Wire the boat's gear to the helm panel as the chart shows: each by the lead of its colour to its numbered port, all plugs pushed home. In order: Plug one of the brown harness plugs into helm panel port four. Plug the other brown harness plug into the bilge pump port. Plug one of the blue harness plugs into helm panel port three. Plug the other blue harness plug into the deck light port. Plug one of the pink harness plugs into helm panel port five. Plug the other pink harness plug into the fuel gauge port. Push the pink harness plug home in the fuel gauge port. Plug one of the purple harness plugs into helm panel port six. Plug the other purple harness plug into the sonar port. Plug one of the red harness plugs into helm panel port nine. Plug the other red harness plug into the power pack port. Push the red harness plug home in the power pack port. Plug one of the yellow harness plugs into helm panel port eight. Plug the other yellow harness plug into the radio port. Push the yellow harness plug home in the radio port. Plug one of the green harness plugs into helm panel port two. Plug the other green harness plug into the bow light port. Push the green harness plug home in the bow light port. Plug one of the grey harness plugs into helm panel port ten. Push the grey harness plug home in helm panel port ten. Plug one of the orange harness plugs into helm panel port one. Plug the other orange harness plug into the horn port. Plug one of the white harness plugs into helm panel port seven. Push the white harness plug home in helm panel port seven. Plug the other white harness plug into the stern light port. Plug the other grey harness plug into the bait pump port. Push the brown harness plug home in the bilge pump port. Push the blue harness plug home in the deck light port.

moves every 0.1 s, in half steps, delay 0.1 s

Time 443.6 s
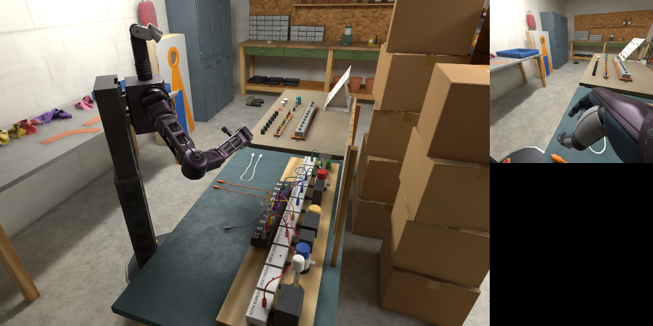C530 R478665563439576521533500594018t513518604i512561605m505537562r492533555l482533550e455634481

R495590504
R495594504
R493594503
R493584503
R493574503
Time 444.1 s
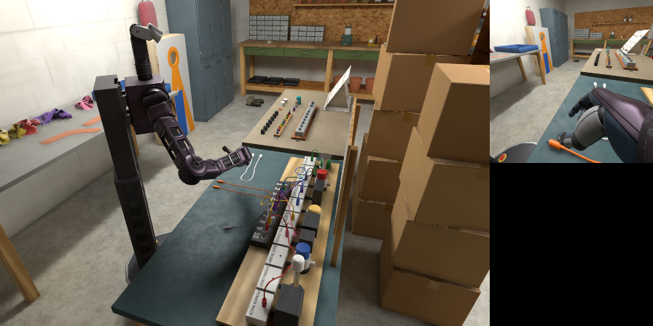C530 R477688563439576522533500594018t513518604i512561605m505537562r492533555l482533550e451644486

R496560502
R496548502
R496528502
hold
hold
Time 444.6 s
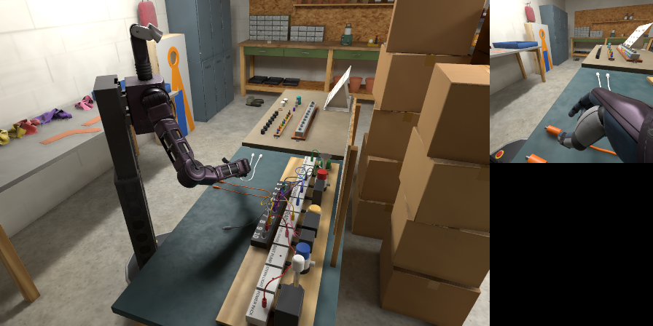C530 R476698563439576521533500594018t513518604i512561605m505537562r492533555l482533550e450648489

hold
R487518505498502499500t500503500i501497500
R474536509500504497500t500508499i501491499m500500499r500501499l500500498
R471542509t500503500i500496500m501500500r500501500l500500499
R475538507500502500500t500503500i500496500m500500501l500500501
R484532506500502500500t500502500i500497500m500500501r500500501l500500501
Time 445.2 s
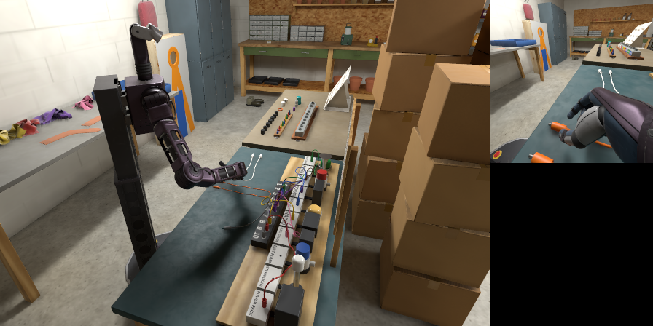C530 R472705565440577522535500594011t513522604i513555605m505537562r492534555l482533549e446651490

R489522505t500503500i500496500
R496512502t500503500i500496500
Rt500503500i500496500
Rt499503500i500495500
Rt499504500i500495500
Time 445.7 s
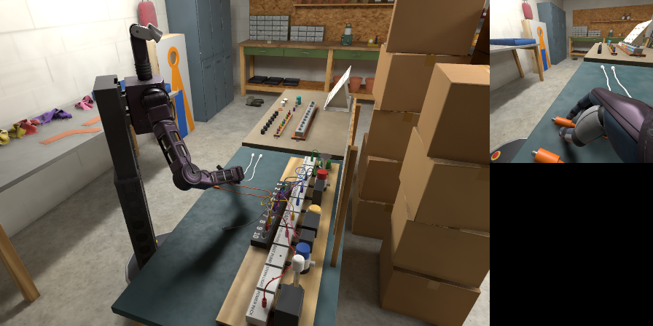C530 R470708565441577523536499593005t514526604i513552606m505537562r492534556l482533550e445653491

Rt499504500i501494500
Rt500503499i501494498
Rt500509497i502489496m500500498r500500498l500500498
Rt500515494i502483492m500500497
R497500500t500516494i502484493r500500497l501500498
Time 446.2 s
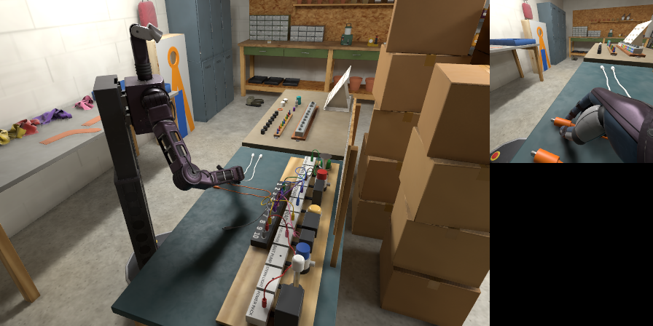C530 R470708565441577523536499593003t514527604i514549606m505537561r492534555l482533549e445653491

R500484500t501517494i503484493m500500497l501501498
R504464501498500499500r500500498
R517440497495500489500t501511497i502489496m500500497r500500498l500500498
R529426494491500479500t500507498i501493498r500500498l500500498
R540424489489500470500t500508498i501492498m500500497r500500498
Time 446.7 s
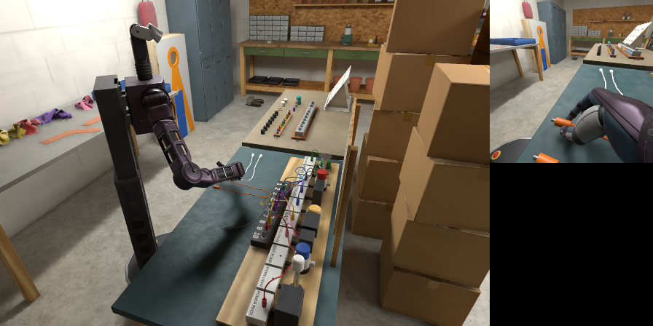C530 R473700564444580521536500593003t513527604i513548605m505537557r492534551l483533546e447647486

R547432489487500466500t501510497i502490497r500500498l500500498
R553444488487500464500t501509498i502491497m500500498r500500498
R556456486487500464500t501508498i501492497m500501498r500501498l500501499
R556466486488498462500
R556474486487498464500
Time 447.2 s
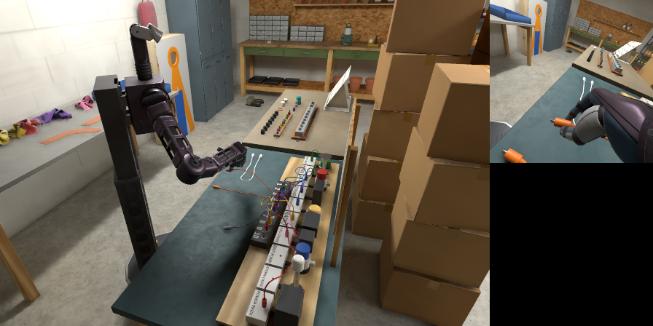C530 R487686560472595511536500593003t513527604i513549606m505538554r492534548l482534544e452638482

R556482486485500462500i501493498r499501500
R558486485485500462500
R556486486488500462500t501509497i501492497
R556486486488500462500t501508498
R554488487485500462500t501509498
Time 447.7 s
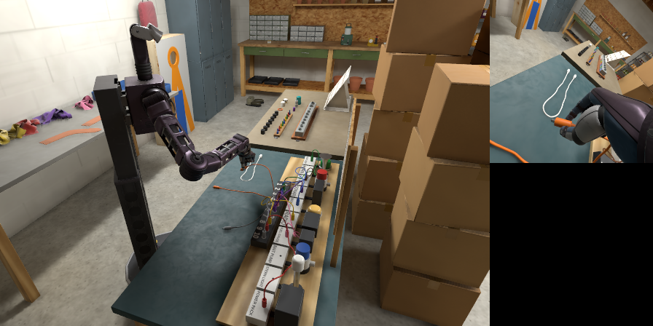C530 R503682556504600499535499594003t513527604i513549606m505538553r491535548l482534544e454635482

R554488487485500462500
R556488486486500461500t502511497i502490497r500501499l500500499
R558488485486500461500t501509497i501492497
R556488486485500462500t501510497i501490497
R559488486485500462500t501512496i502488496r500500499l500501500
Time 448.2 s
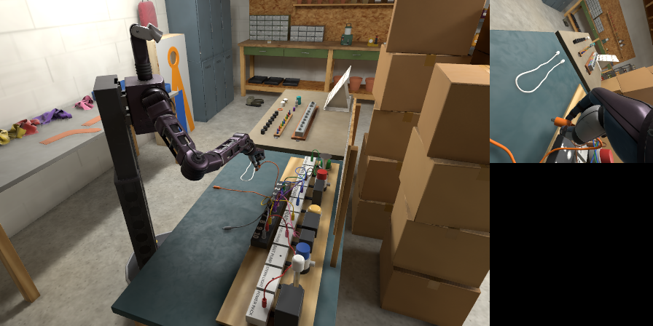C530 R518678551537592487535500594003t513527604i513549605m505538553r491536548l482534543e455636483

R562490485487500464500t501513495i502486495m500500499
R564492482488498462500t502515495i503485494
R568502480486500461500t502516494i503484493
R570514481487500464500
R562534485489500467500
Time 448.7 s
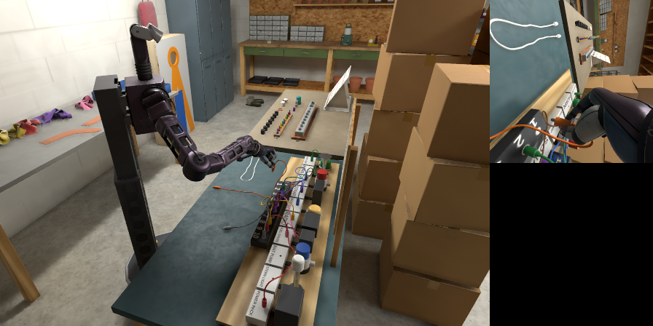C530 R536677546564573477534500594003t514528604i514548605m505538553r491536547l482535543e456640487

R550548489490500473500
R529554494494500484500
R515546496497500493500
R506530499t501514495i502486495
R502512501t500509497i501491497
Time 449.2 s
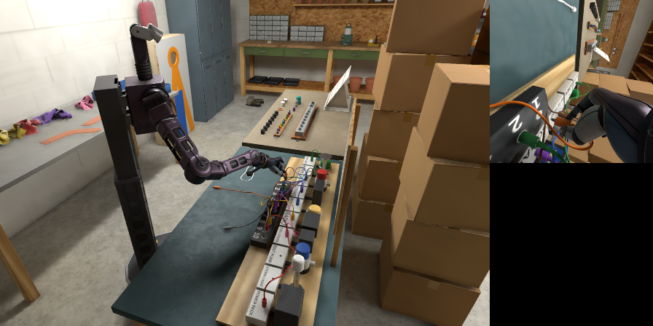C530 R546688543574561473534500594003t514528604i513548605m505538553r491536547l482535543e455647493

R499504502t500507498i501493498
Rm500500501
Rt501507498r500500501l501499500
hold
hold
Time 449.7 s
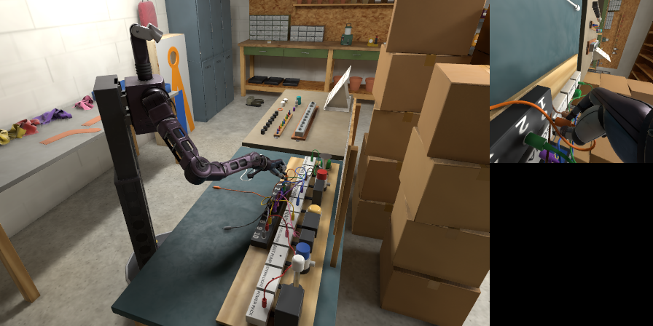C530 R546689543574561473534500594003t514527604i513549606m505538553r491536548l482535543e455648493

R498504503500500503500
R497510505502500504500
R496512502502500504500
R496512502500500503500
R497510500
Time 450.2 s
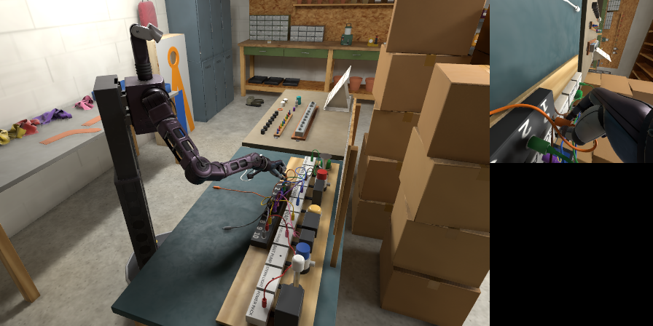C530 R546691544573563474534500594003t514527604i513549606m505538553r491536548l482534543e456648494

R499510502
R499510502
R499508502
hold
R497504500t500508498i502490497
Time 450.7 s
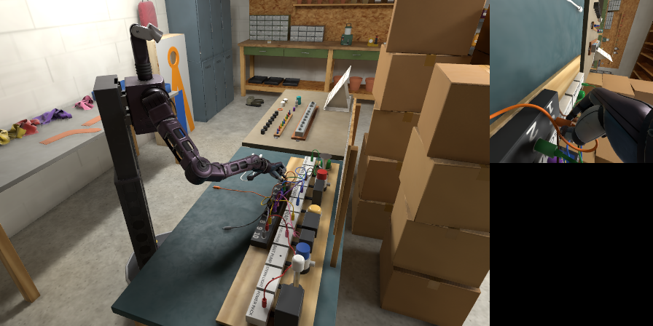C530 R546693544573563474534500594003t513527604i513549606m505538553r491536548l482534543e456649494

Rt500509497i502489496
R499502502t500511497i502487495r500500499
R499502502t501515495i503483493
R498506499t503523491i505476489
R500512497t503527488i505473486
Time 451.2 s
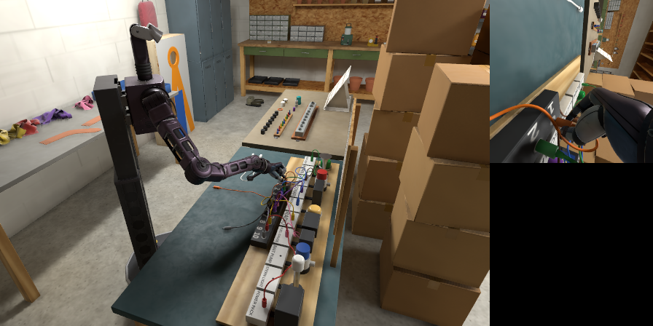C530 R546693544573563474534500594003t513528604i514549605m505538553r492536547l482534543e455649495

R498516496m500500499l500501500
R498518496i506472485
R499520494
R500520493t505526488
R499520492
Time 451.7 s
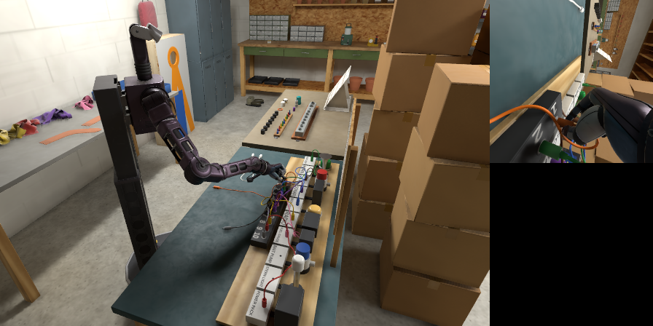C530 R546695544573563474534499594001t511529604i513549606m505538553r492536547l482535543e455650495

R499516492
hold
R500516493
hold
hold
R500506497
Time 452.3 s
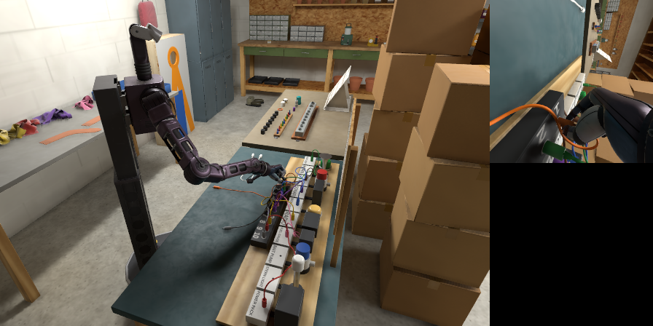C530 R546696543574563475533499594001t511530604i513549606m505538553r492536547l482535543e455650495

R500498500t504518493i504479491m500500502r500500501l500499501
R502498501t502502499i501496498m500499505r500497503l500499502
Rt501492501i500508500m500497507r500498507l501498506
Rt501490501i500510500m500499507
Rt500490501i499510500r500500504l500499504
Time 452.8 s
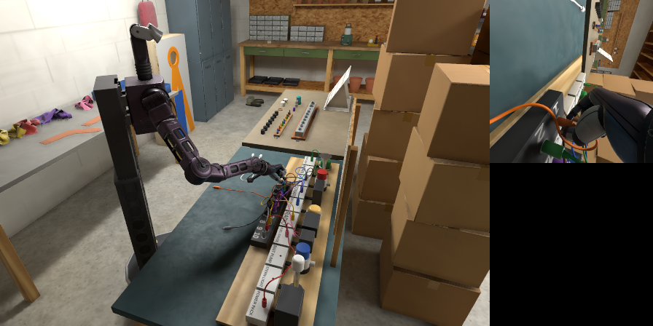C530 R546695543573564474534500594009t512524604i513555605m506536560r492534553l482533548e455649495

Rt500495500i499505500m500501503r500500502
Rt500499500i499501500l500500501
Ri500499500
R496496502t500499500i500501500
R485484507i500501500
R471472509
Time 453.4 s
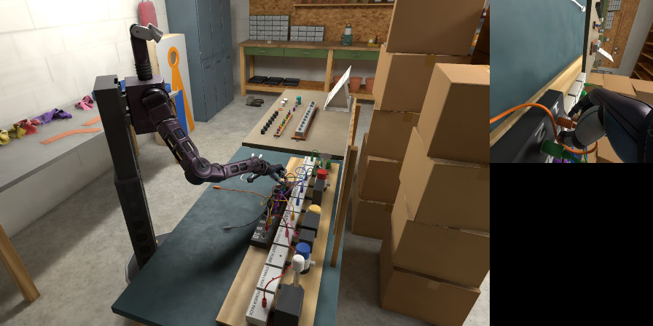C530 R546695543573564474534500594017t512519605i512560606m506537562r492534555l482533550e455649494

R458460514
R450454518
R445450522
R441450521
R438448522
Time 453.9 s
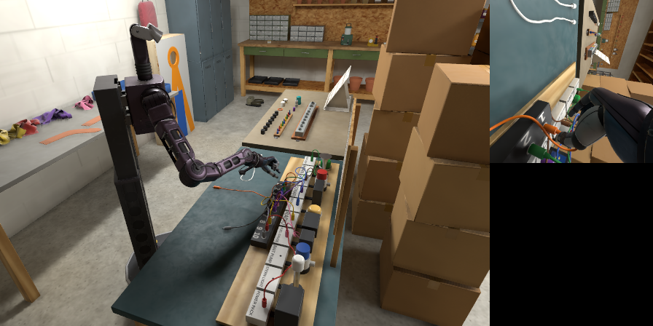C530 R534684548573563474534500594018t512518605i512561606m506537563r492534555l482533550e449648489

R441450521
R461468517
hold
hold
hold
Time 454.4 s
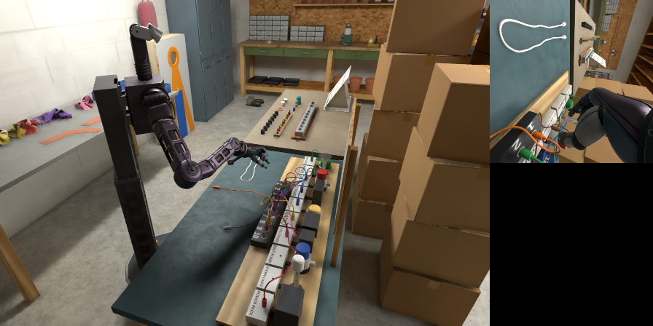C530 R525676551573563474534500594018t512518605i512561606m506537563r492534555l482533550e447648487

R499500502
hold
hold
R499500502
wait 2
B503503500
B511512500
R499500504 B522525500
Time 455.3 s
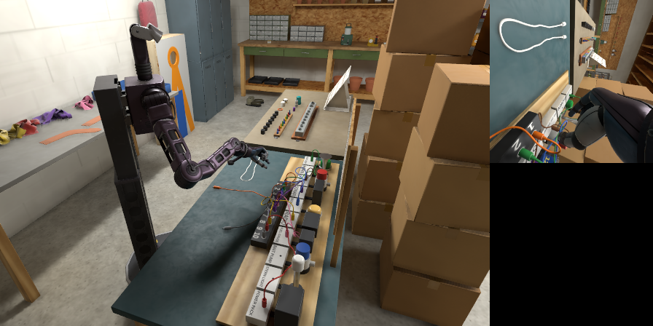C530 R525676552573563474534500594018t512518605i512561606m506537563r492534555l482533550e448648489

B530534501
B532536501
B528531501
B519521500
hold
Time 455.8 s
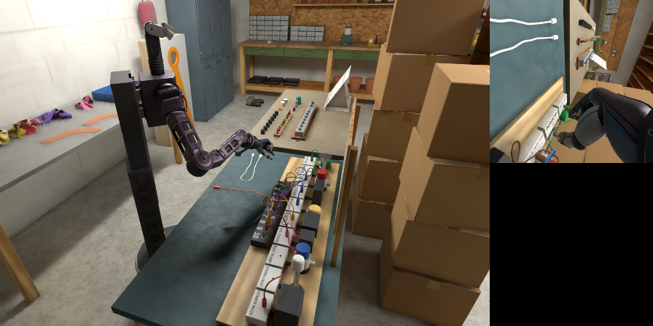C530 R534677574573564474534501594018t512518605i512561606m506537563r492534555l482533550e456648508

hold
hold
hold
hold
hold
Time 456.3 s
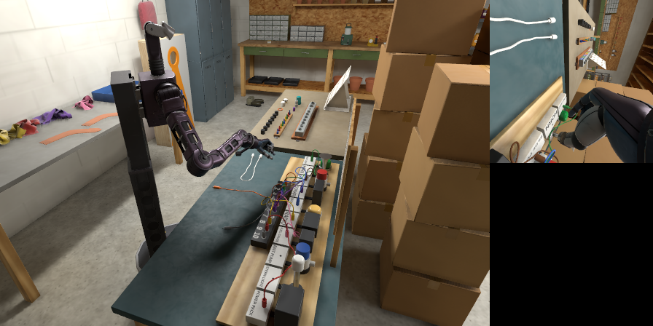C530 R533676573573563474534500594018t512518605i512561606m506537563r492534555l482533550e456648508

hold
hold
R480504493503500510500
R462508488508498520500
R450510484511498530500
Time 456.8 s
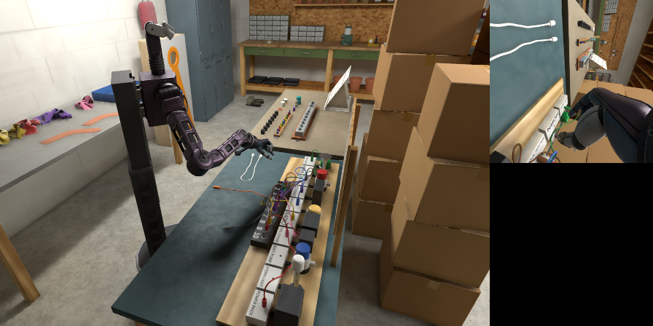C530 R529677572568569476533500594018t512518605i512561606m506537563r492534555l482533550e455646506

R448510480510498534500
R450512481512498535500
R454512482513498536500
R456512483512498538500
R457510484511498537500
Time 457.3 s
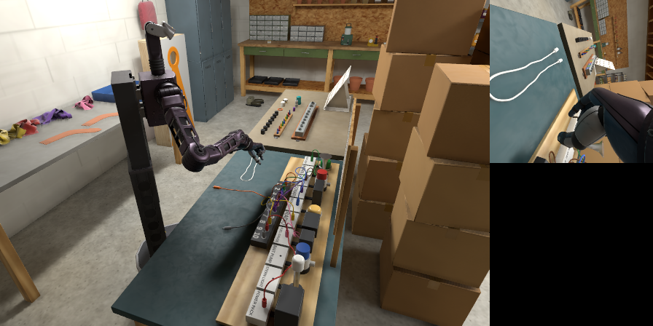C530 R516681567544588485532500595018t512518605i512561606m506537563r492534555l482533550e454633497

R457510484511498537500
R460510484512498538500
R462510485512498538500
R462512485511498537500
R462512485511498537500
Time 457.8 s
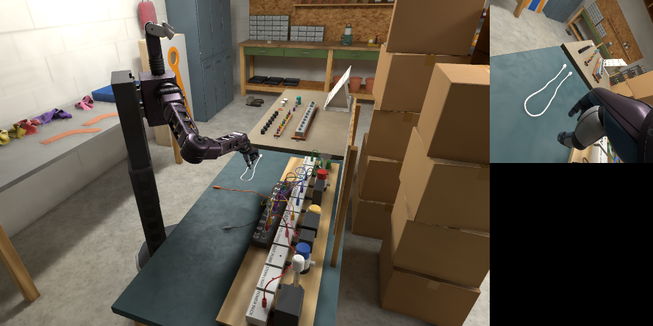C530 R505684563514599495530500595018t512518605i512561606m506537563r492534555l482533550e455622492

R462512485512498538500
R462510485512498538500
R460512484511498537500
R459512485511498537500
R459514485511498537500
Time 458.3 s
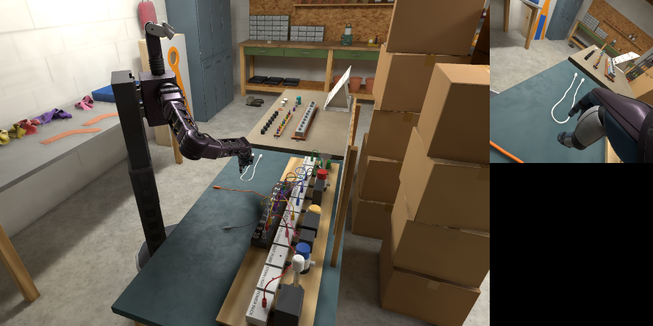C530 R494687559482598505528500596018t512518605i512561606m506537563r492534555l482533550e454619491

R459514485511498537500
R456516483509498539500
R453518484509498539500
R453520484509498536500
R454524485508498533500
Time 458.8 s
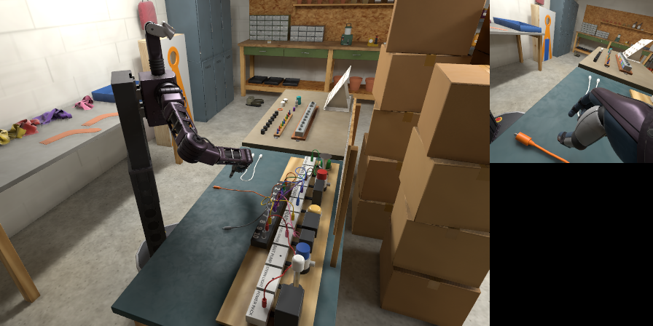C530 R482691554451586514527500596018t512518605i512561606m506537563r492534555l482533550e452623491

R456526486508498530500
R460530487505500521500
R468532490502500511500
R482522494
hold
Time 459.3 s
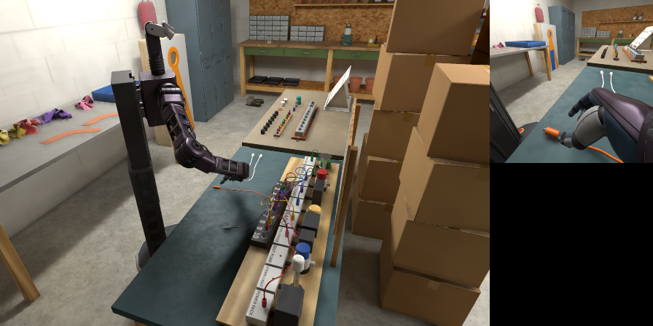C530 R473698551438576517526500596018t512518605i512561606m506537563r492534555l482533550e450629492

R499500502
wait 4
R502500501
hold
hold
hold
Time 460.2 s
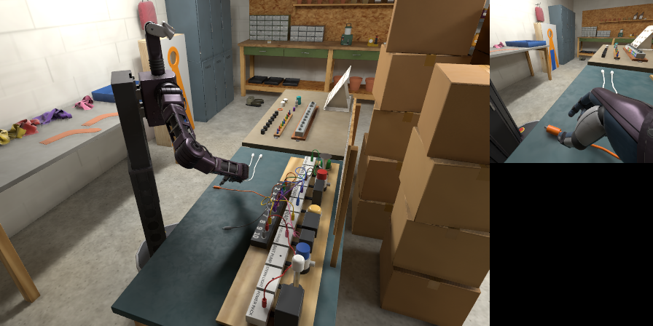C530 R473698551438577517526500596018t512518605i512561606m506537563r492534555l482533550e450629492

R487518505t500501500i500499500
R474536509500502500500
R471542509
R477538508500502500500t500505500i500494500
R484532506t500505500
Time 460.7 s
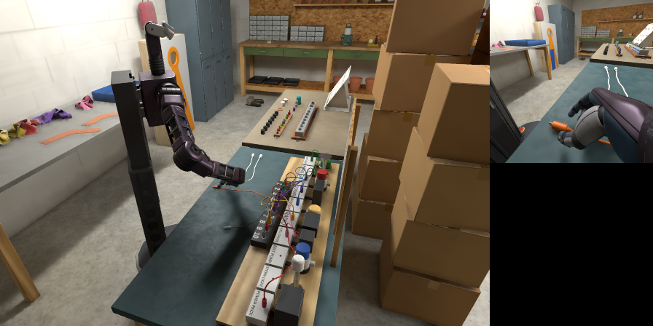C530 R468706553438577518527500596015t512520605i513559606m506537563r492534555l482533550e447633494

R489522505t500505500i500494500
R495512504t500504500i500494500
Rt500504500i501494500
Rt499505500i501493500
Rt499505500i501493500
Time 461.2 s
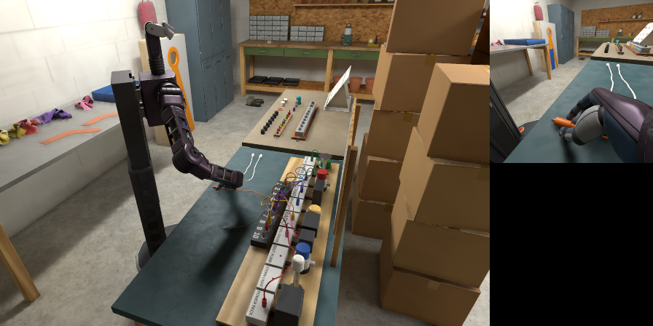C530 R467708553438577518528500596005t514526605i513551606m506537563r492534555l482533550e446635494

Ri500493499
Rt499507498i501491497m500500499
Rt500513495i502485494m500500497r500500498l500500498
Rt500518493i503481492
Ri503483492m500500497r500500497l501500498
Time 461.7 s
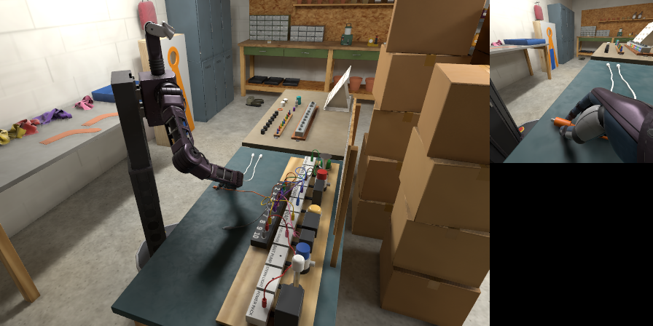C530 R467708553438577518528500596002t514527605i514548606m506537560r492534554l482533548e446635494

Ri503482493m500500497l501501498
Rr500500498
hold
R500500500t501517494i503482492m500500497r500500498l500500498
R502486501
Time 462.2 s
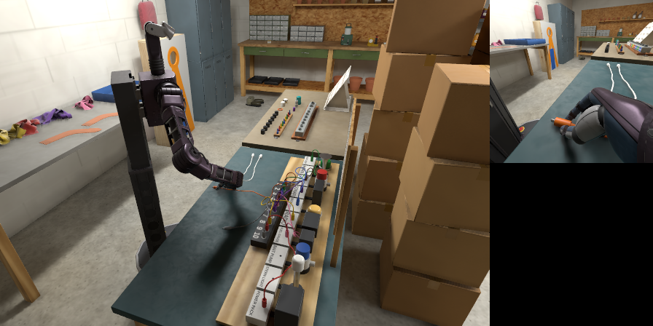C530 R467708553438576518528500596002t514528604i514548606m506537557r492534551l482534546e446635494

R505464503498500499500
R518438506497502490500t502513496i499487495m500500498r500501498l500500498
R535422510496506482500t504508498i498491497m500501498
R554416514493508475500t505509498i498491497m500501499l500501499
R568422519491508471500t505511497i501489496r500501499
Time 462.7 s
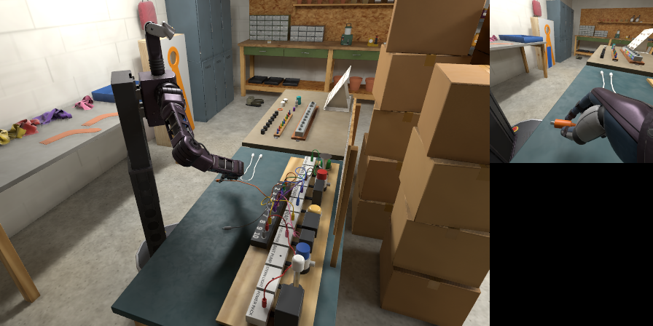C530 R474694554447583517531500595003t513527605i514549606m506538553r492534548l482534543e450622489

R581440521489508467500t503510497i501491497
R589458524488510465500t501510497
R589474524487510464500
R589482524487510464500i501490497
R585486522486510465500t500512497i502488496r500501499
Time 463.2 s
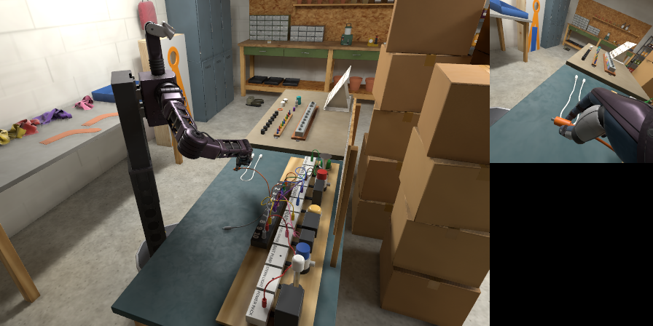C530 R497684559476597509538500592003t515527605i513549606m506538553r492535548l482535543e455619491

R583488522486510465500t500514496i502486495
R581490524484510464500t501515495i503484494
R581490524484510464500t501516494i503483493l500500499
R578490521483510466500t501518493i504481492m500500499
R578490521483510466500
